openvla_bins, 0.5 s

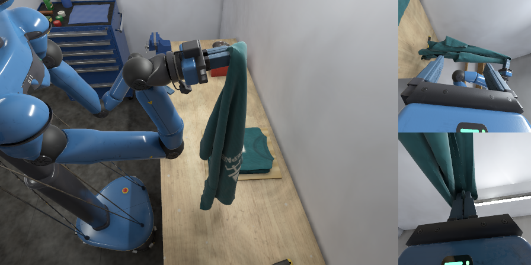R 82 -177 502, 98 -19 -4, -13 -80 58, 7. L -127 -215 967, 75 55 -37, 3 -59 -81, 94. Base. Camera 1991, 3 -58 -81

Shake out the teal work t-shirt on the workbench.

132 107 44 128 126 128 16 128 128 128 128 128 128 255 128 127 128
